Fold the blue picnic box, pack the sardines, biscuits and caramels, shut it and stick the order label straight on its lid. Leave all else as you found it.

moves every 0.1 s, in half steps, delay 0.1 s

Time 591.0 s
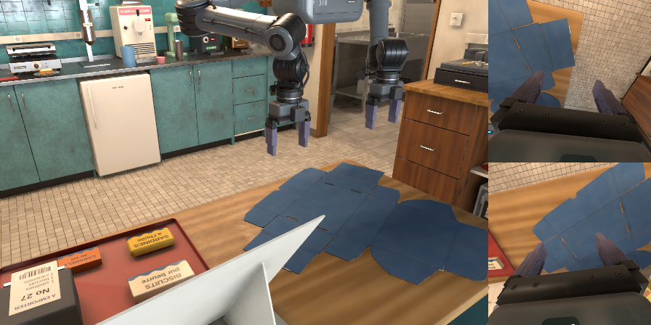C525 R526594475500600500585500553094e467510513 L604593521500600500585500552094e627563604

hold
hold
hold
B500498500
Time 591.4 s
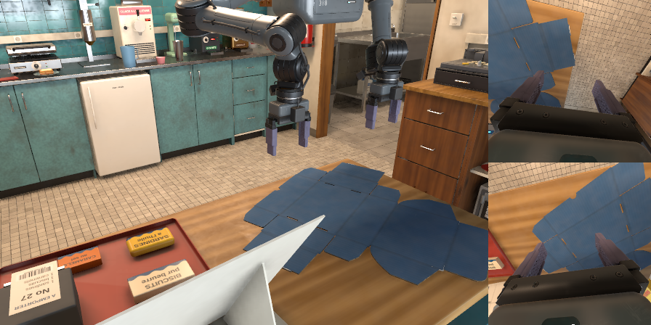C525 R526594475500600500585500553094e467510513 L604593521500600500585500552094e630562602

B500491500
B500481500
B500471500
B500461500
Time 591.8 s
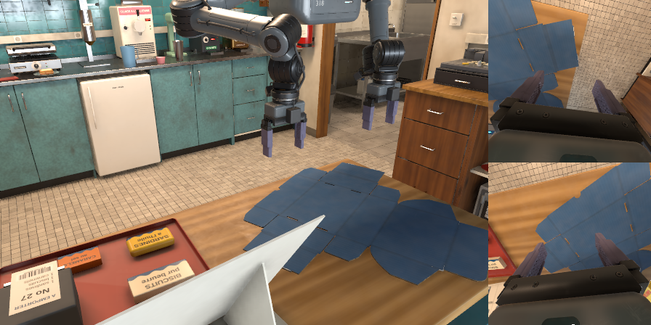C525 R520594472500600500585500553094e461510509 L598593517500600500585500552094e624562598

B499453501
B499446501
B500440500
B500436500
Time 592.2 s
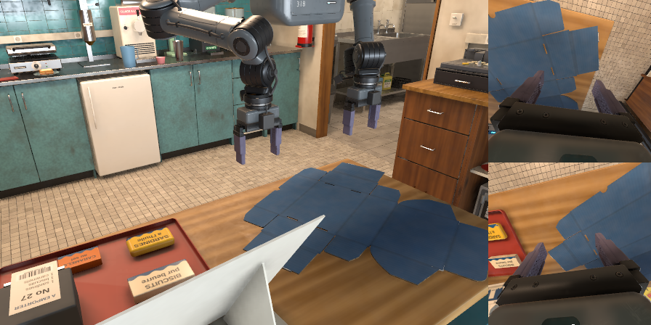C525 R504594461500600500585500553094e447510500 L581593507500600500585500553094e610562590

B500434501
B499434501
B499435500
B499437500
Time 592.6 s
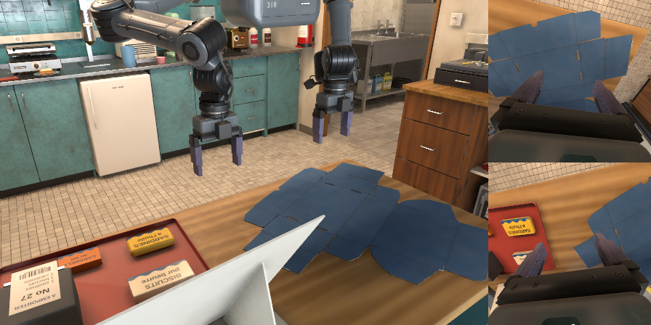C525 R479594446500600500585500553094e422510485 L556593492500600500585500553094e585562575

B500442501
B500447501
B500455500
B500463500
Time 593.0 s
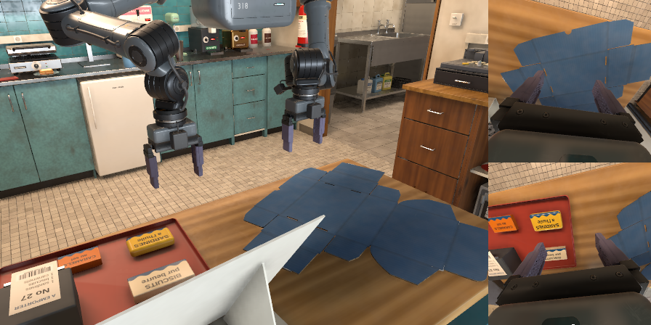C525 R455594431500600500585500553094e396510469 L533593477500600500585500553094e559562559

B500472500
B500482500
hold
hold
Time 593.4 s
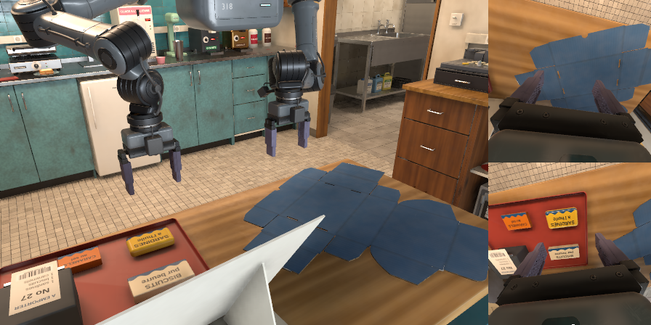C525 R448594427500600500585500553094e389510465 L525593473500600500585500553094e552562555

hold
hold
hold
hold
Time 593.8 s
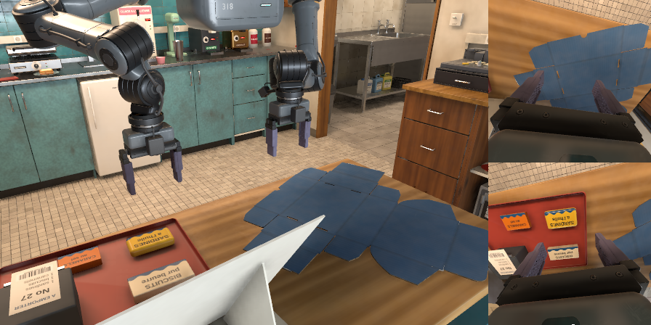C525 R449594427500600500585500553094e389510465 L526593473500600500585500553094e552562555

hold
L502500499
L506498492497504497500
L519494480489512489500
L532488466482520480500
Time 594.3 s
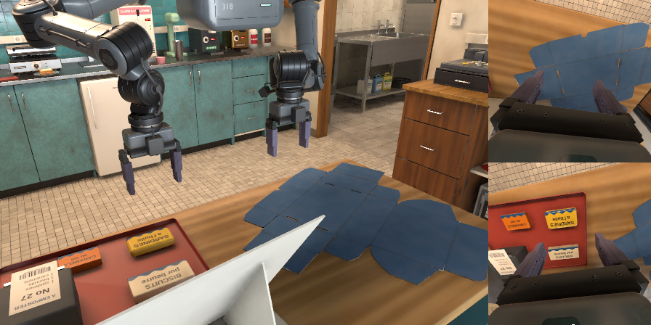C525 R449594427500600500585500553094e389510464 L527593472501600499586500552094e552562554

L543480453476528474500
L548470441470538467500e552490494
L548462433464546462500
L540456428464556460500
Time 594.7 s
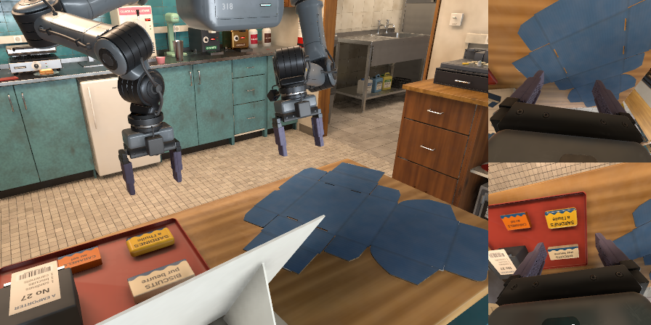C525 R449594427500600500585500553094e389510465 L536589462518596480594489534094e562560552

L532452429465566456500
L518454439467574455500
L507464459473578456500e598454502
L497480482482584457500e602444502
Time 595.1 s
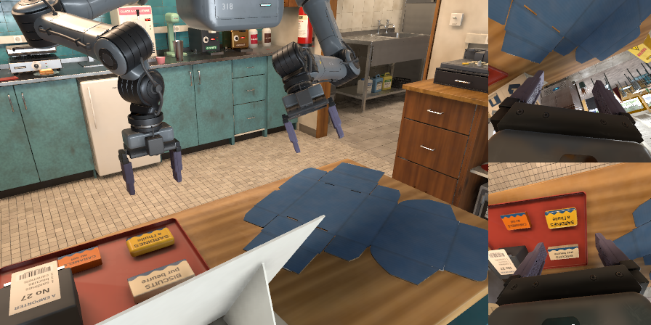C525 R449594427500600500585500553094e389510464 L542579448528578444592462493094e579553550

L496502507494586458500e600436507
L502526537508584460500e591434514
L515546568519580465500e587428521
L537560595531574469500e582426527
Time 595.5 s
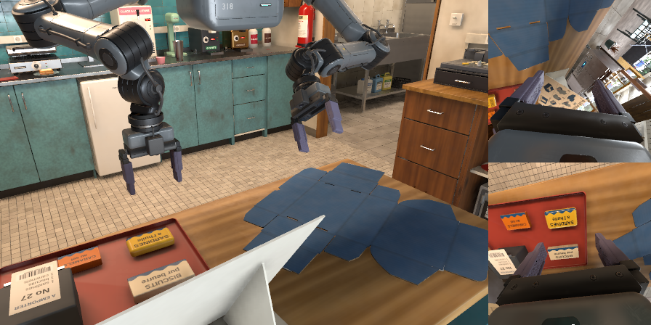C525 R449594427500600500585500553094e389510465 L542579449509568427555436447094e601539551

L558564619539566470500e575424531
L576562637545556475500e566424535
L589552645550544480500e556430536
L593538646551534482500e545436535
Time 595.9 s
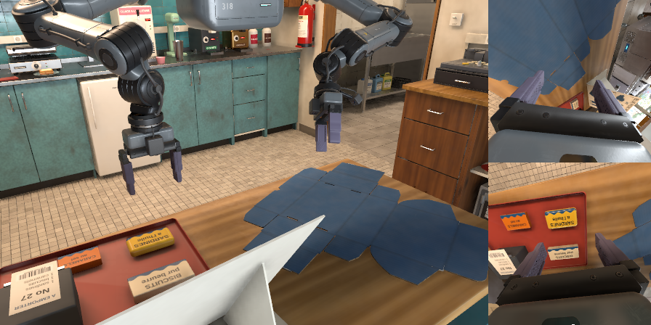C525 R449594427500600500585500553094e389510465 L554592473493585447506448415094e618523558

L591522641550526484500e536442533
L582510631546518487500e530450531
L569502612539512491500e519460524
L555496591531508493500e514470521
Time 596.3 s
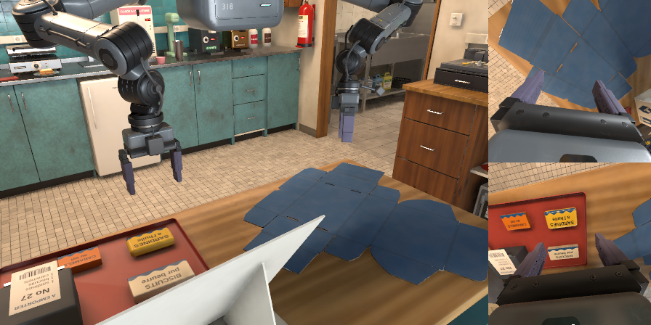C525 R449594427500600500585500553094e389510465 L573597504497598481482481403094e626510567

L539494564524504495500e510478514
L521494538514502498500
L508498514
L501500502502500499500
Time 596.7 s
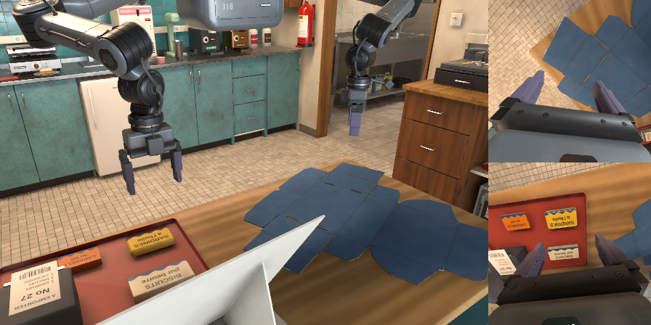C525 R449594427500600500585500553094e389510465 L582596519499600499478499402094e629505571

hold
hold
R534502497500464500460e524504481 L493502504500504500460
R566506492500428500460e549506461 L488502508500508500460e499492490
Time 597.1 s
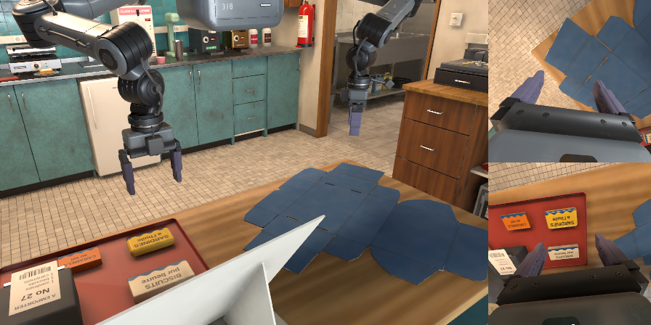C525 R449594427500600500585500553094e389510464 L582596519500600500478500402094e629505571

R581506486500418500460e560504456 L488500508500510500460e501488487
R578506489500418500500e563500457 L487500506500510500500e499490488
R576506491500416500460e563488457 L484502509500510500500e499492488
R578506489500416500460e567478456 L486502508500510500460e501490489
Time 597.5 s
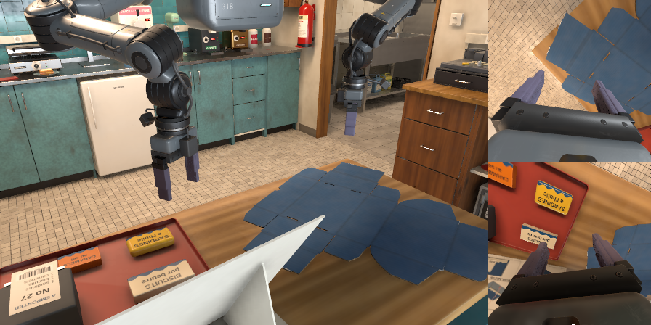C525 R464595425500600500542500591077e401511456 L580597521500600500471500404086e629503569

R580504488499416498460e569470458 L486504508500510500460e502492491
R578504489499416498460e572462459 L486504508500510500460e499494490
R576506489498416501466e578458461 L486504508500510500460e497498490
R578506489498418501500e581472471 L486504508500510500460
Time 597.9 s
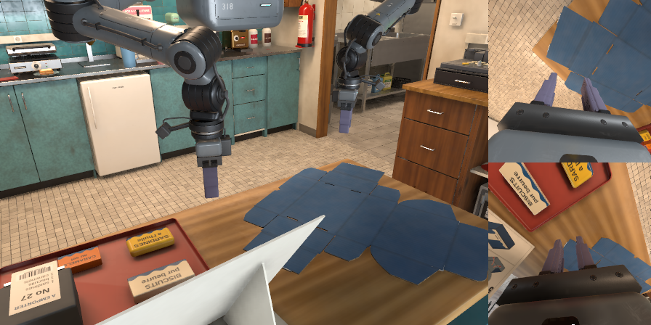C525 R482597423500600500478500598019e417505446 L576597523500600500464500407041e629501566

R576506491500418500500e579486480 L488504508500510500500
R576508491500416500500 L486506510500510500500
R576506489500416500500 L484506511500510500500
R578506489500416500500 L486506508500508500500
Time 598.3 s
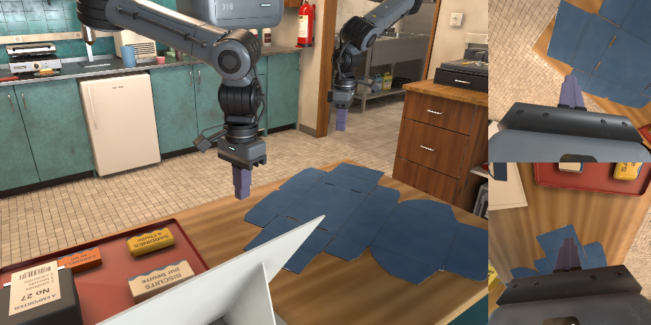C525 R499598420500600500425500566000e435501441 L573598524500600500457500410000e628502565

R578506489499416498500 L488506508500508500500
R576506491499416498500 L488506508500510500500
R576506491498416501500 L486506508500510500500
R578504489498416501500 L486504508500510500500
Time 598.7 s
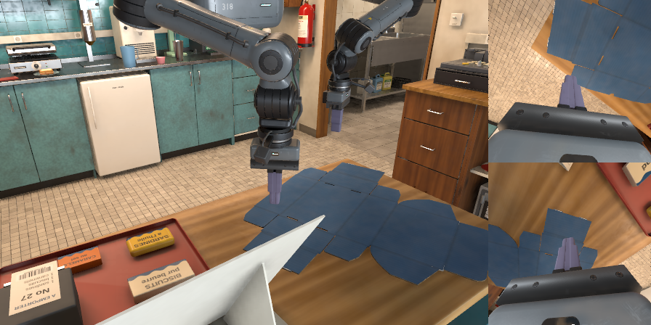C525 R516600418500600501400500507000e453500441 L570600526500600500451500413000e627504563

R578506489500416500500e598488522 L486504508500510500500
R578506489500416500500 L486506508500510500500
R578506490500416500500 L486506508500510500500
R572506490499424498500 L488506510500508500500
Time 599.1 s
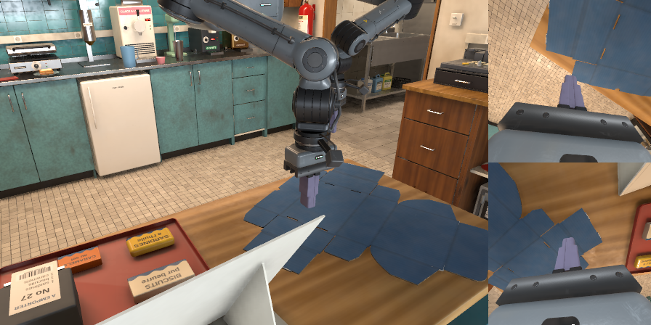C525 R533601415500600501416500446000e475498446 L567601528500600500444500417000e626505562

R546502493498452499500 L493502506
L496500501
R499500498
hold
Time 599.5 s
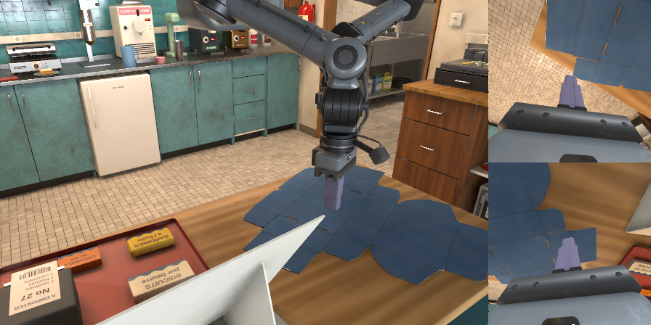C525 R543602415500600500441500419000e488499453 L565601529500600500441500419000e626506561

hold
R500510500e498512501 L500510500e500508500
R500524500e500528500 L500526500e500522500
R498540501e502540501 L500540500e501536502
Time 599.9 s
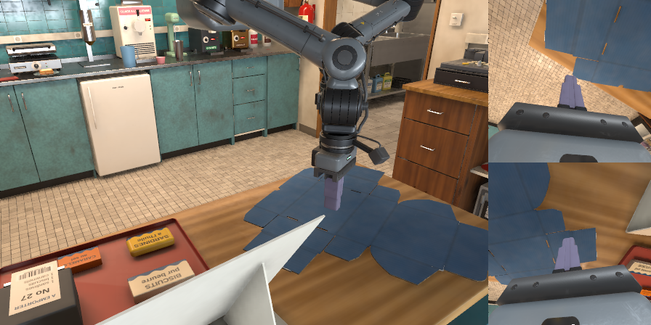C525 R543602414500600500441500419000e488500453 L565602529500600500441500419000e626507561

R498548501e505546505 L500546500e501542502
R500544500e503542503 L500542500e501540502
R500538500e500536500 L500536500e501536502
R502532499e499532498 L500532500e501534502
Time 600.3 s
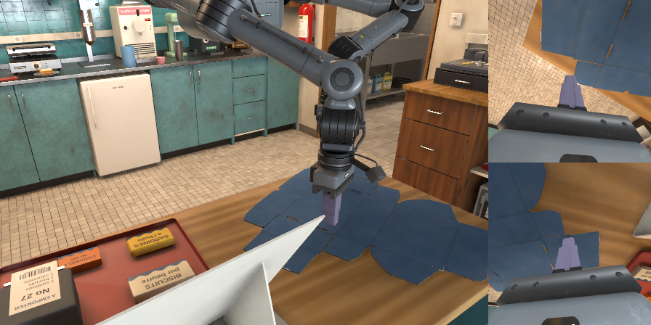C525 R543612414500600500441500419000e489510454 L565612529500600500441500419000e625515561

R500534500e499534498 L500534500e502534499
R500536500e500538500 L500538500e500536500
R500534500e499534498 L500534500e500534500
R500522500e494526493 L500522500e502528499
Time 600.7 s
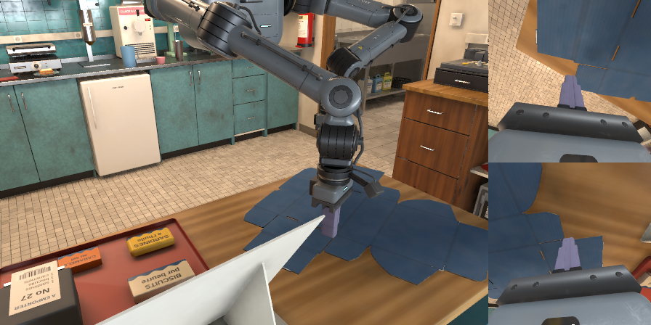C525 R543620414500600500441500419000e489517454 L565620529500600500441500419000e626523561

hold
hold
hold
hold
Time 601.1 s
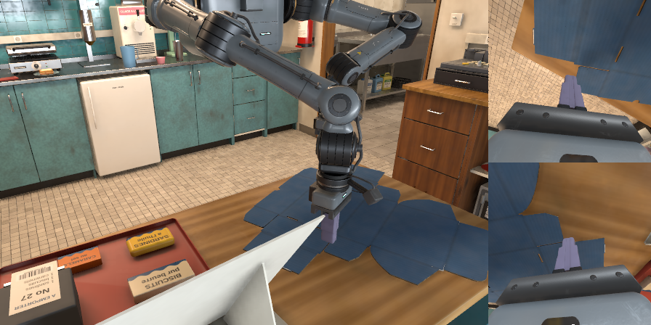C525 R543622414500600500441500419000e488520453 L565622529500600500441500419000e626527561

hold
R501542502502498499500 L499540496501502502500
R501578502 L498576492
R500568508 L498564499
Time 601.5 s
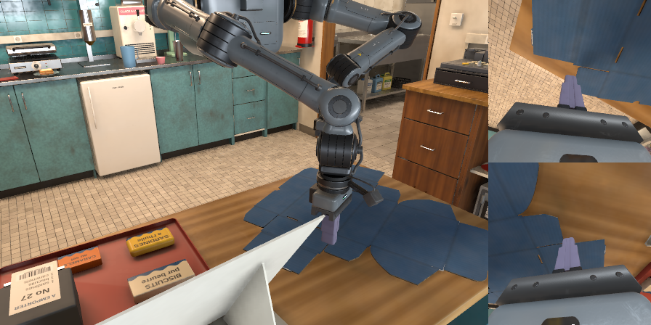C525 R543625414500600500441500419000e490523455 L565626528500600500441500419000e625528561

R502532506 L499532498
R501510502 L503512489
R494504508500502500500 L503504487
R477502513500510500500 L509502489500508500500
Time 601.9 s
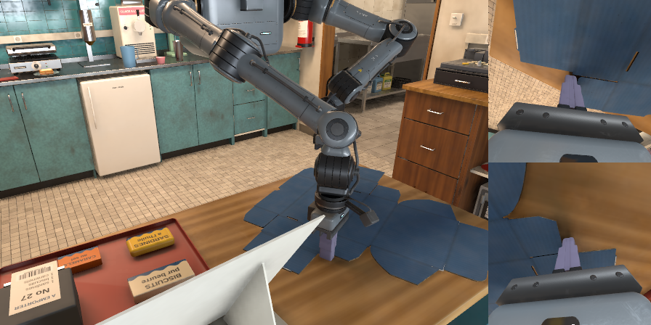C525 R543635415500600501441501419000e494530460 L565635528500600500441500420000e623534561

R456502514500516500500 L521502492500518500500
R446502515500520500500 L523502492500520500500
R447502517500520500500 L523502492500520500500
R447502519501520502500 L524502491500520500500
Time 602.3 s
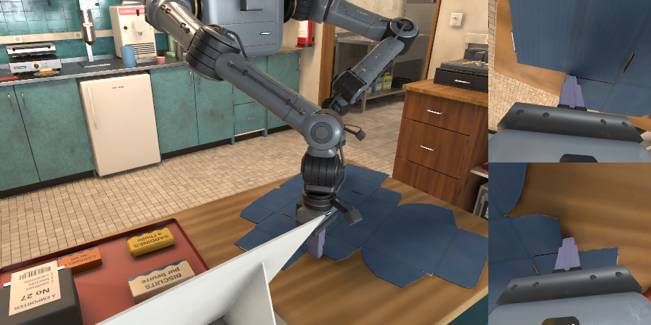C525 R535635418500600500433500426000e480527450 L569635525500600501433500426000e624532562

R449502518502520501500 L524502491500520500500
R450502520502520499500 L525502487500520500500
R448502523500520500500 L521502486500520500500
R449502525500520500500 L520502484498520501500e503486495
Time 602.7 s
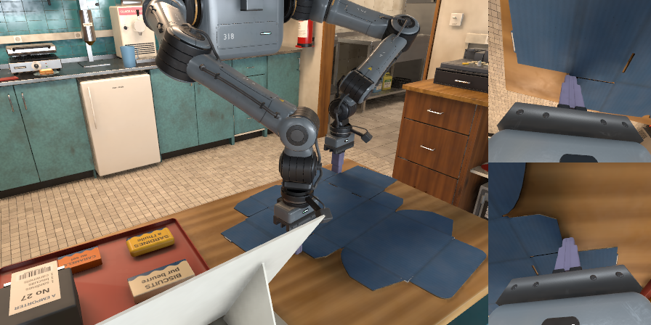C525 R524635422500600500423500437000e465527445 L574635523500600501422500437000e625530563

R455502523502518499500 L518502484498518501500e503488497
R472506510502512501500 L516506491499510498500
R489508497 L507508502500504500500
R495510495
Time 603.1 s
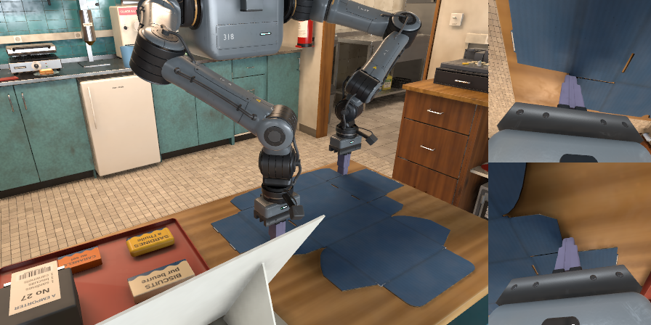C525 R516635426500600501415501447000e455527442 L578635520500600500415500448000e626528562

hold
hold
R495490495 L502490508
R494474493 L506474500
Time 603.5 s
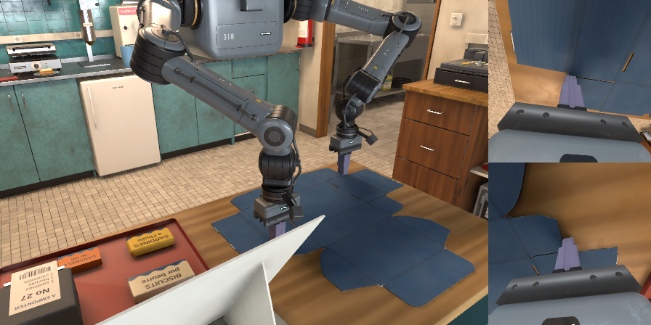C525 R515635426500600501415501447000e454526442 L578635521499600500415499448000e627527563

R503474495 L519474465
R504488493 L542488434
R504496493 L549498424
R502498493 L549500424
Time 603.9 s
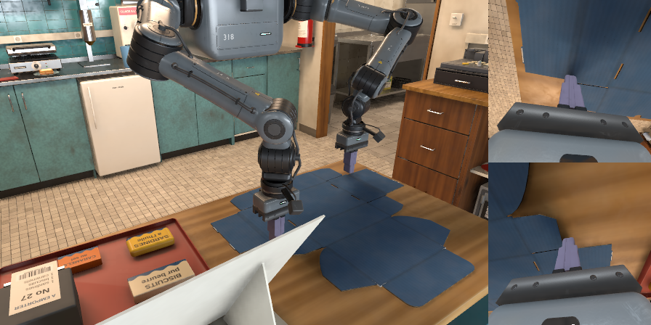C525 R515631425500600501415500447000e454525442 L583631514499600500415500448000e626525561

R503500495 L549500422e484492457
R502500493 L551498421e481492453
R502498493500498500500 L551498421e479494456
R503498495 L551498421499498498500e477494455
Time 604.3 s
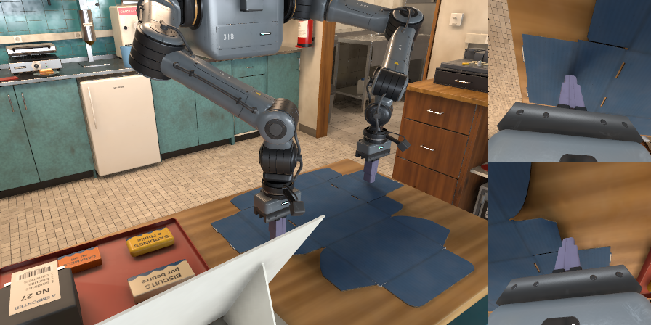C525 R515631424500600501415500447000e455524442 L594631497499600501415500448000e623523552

R503500495 L549500424
R503502495 L546502427
R503512497 L526512453
R505524503 L503522482
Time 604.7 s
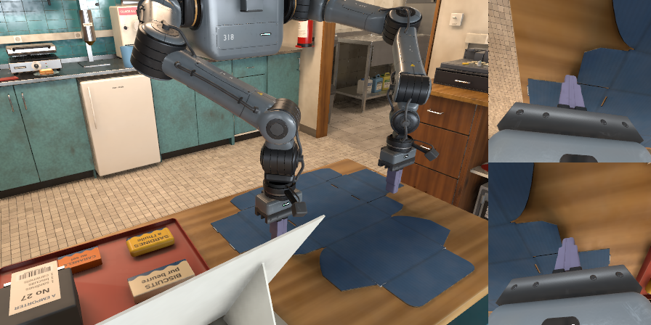C525 R516631422500600501415500447000e456525442 L605631478500600501415500447000e615524540

R504524507 L494524500
R503516503 L496518501
R507508502 L495508495
R509502504 L492502492
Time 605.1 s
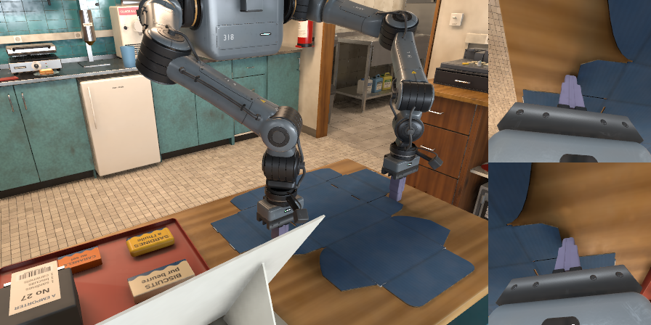C525 R517635423500600501415500447000e458527443 L605635478500600501415500447000e614526539

R510498506499500498500 L490498493
R503490503 L493492496
R505480503 L493480496
R509472504 L492472494
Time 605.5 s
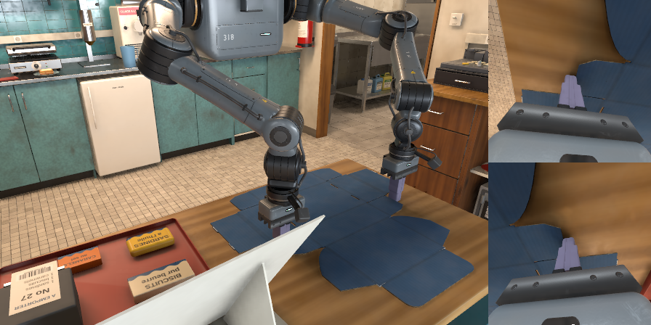C525 R518634423499600500415500447000e458527443 L604634477501600501415501447000e614526538

R512468507 L490468493
R515466508 L485468492
R520468511 L482468488
R518472512 L482472488
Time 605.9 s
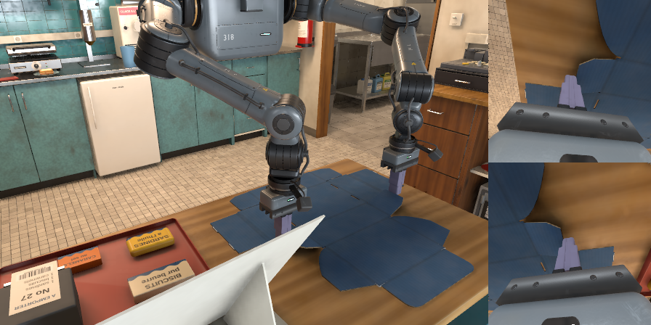C525 R519627424499600500415499447000e457523442 L603627476501600501415501447000e615521538

R505478503 L495478497
R490488493503498495500 L510488507497500505500
R477518486509500487500 L521518515490500515500
R475546486516500475500e444522499 L523548514484500525500
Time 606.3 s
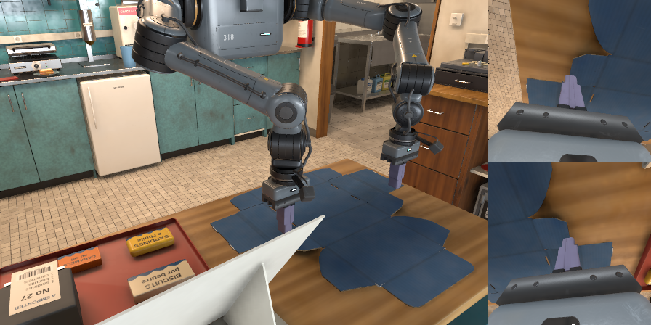C525 R519623424502600502416503446000e453522441 L603623476498600499415498447000e618521543

R486554496519500470500 L511554511483500530500
R498542499515500473500 L501542502483500528500
R504522499510500483500 L499522498488500516500
hold
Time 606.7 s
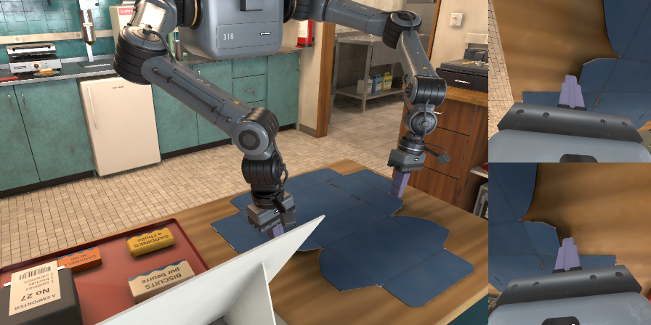C525 R516633423519597513418523448000e446527442 L605633478480597489417477449000e621527550

R502500499 L499500498
hold
L498502501
R505502505 L493502496
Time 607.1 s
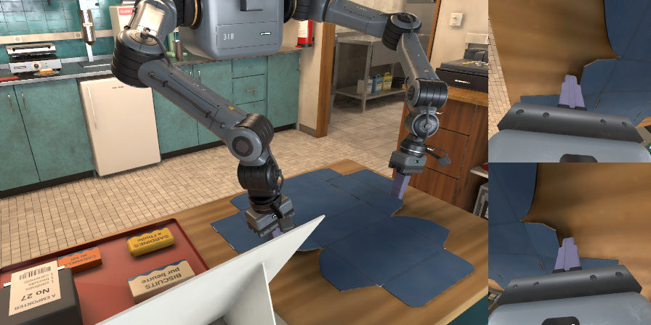C525 R517634423522596514419526448000e445528442 L605634478478597486418474449000e621528551

R513500509 L485500490
R515488510506500492500 L485488490494500508500
R515476508510500485500 L488476493490500517500
R520466513514500477500 L480466489486500523500
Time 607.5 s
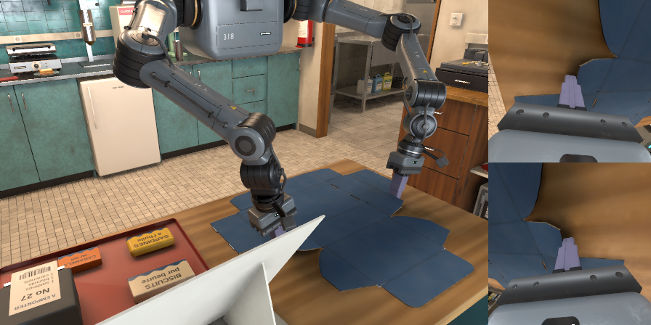C525 R519632424526595517419531449000e443528442 L603632476474595484419469450000e622528552

R530460519516500475500 L472460481484500525500
R541460528514500477500 L459458474488500522500
R546462531510500485500 L452462470490500515500
R550470532 L448472469
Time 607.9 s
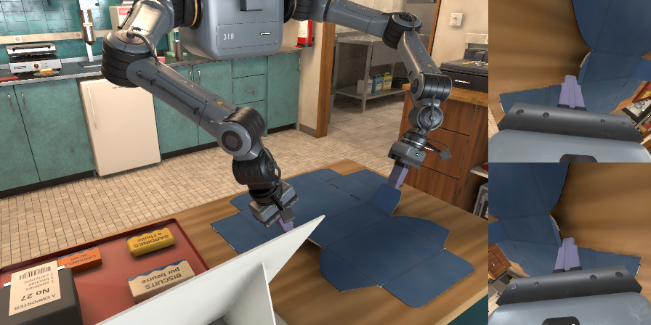C525 R525625428539588525425547453000e439528442 L597625473460589476425454453000e624527556

R553482533 L448484469
R553498533499498502500 L447498467501500498500
R550512532495500505500 L450512468505500495500
R545526529491500513500 L455526473509500487500
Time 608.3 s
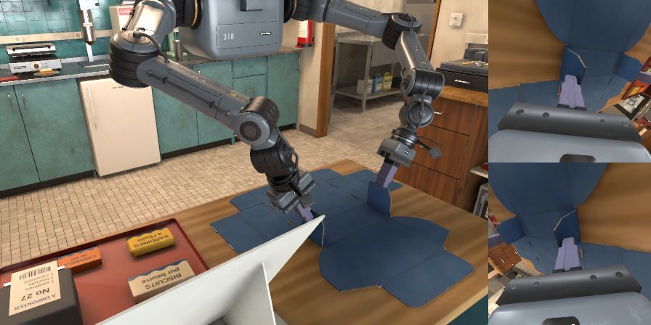C525 R536621435541587527426549454000e444528442 L586621466458587474426451454000e621528552

R536534525487500520500 L462534477513500480500e458498433
R528538519484500525500 L472538483516500475500
R520538511484500525500 L480538489515500473500
R510532507484500523500 L488530493514500475500
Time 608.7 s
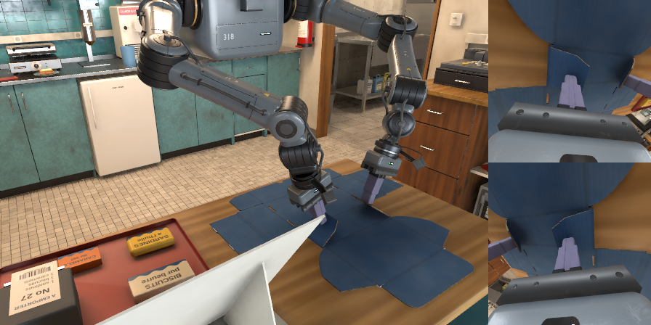C525 R545629440526595517420531449000e463530445 L577629460473595484419469450000e609529535

R505522505487500520500 L493522498513500480500
R502510501493500512500 L498512499507500488500
R500498500 L500498500
R501470502 L498470501
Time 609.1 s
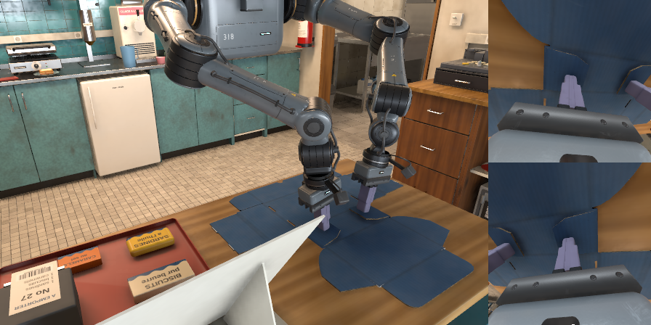C525 R546632441514598510417517448000e471530447 L576632460485598491416483448000e604529529

R502436501 L498438499
R507420502 L496420493
R504428507 L492426500
R467462522499500504500e467470484 L494462539503500497500
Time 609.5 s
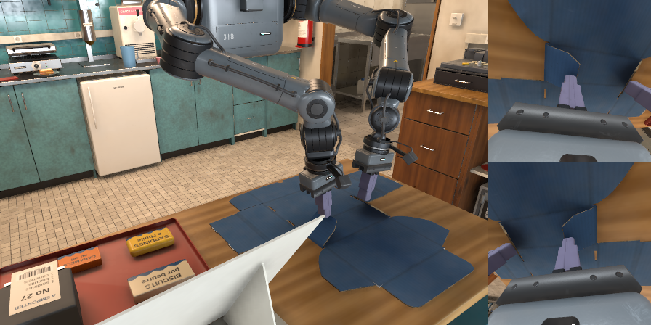C525 R547619442515598509417518448000e468523444 L575619459485598490416482448000e608521530

R427496535496500507500e443488483 L500496581507500494500
R406512541496500509500 L504512603506500492500
R406512541496500509500 L506512604506500492500
R407510539496500507500 L508512602506500492500
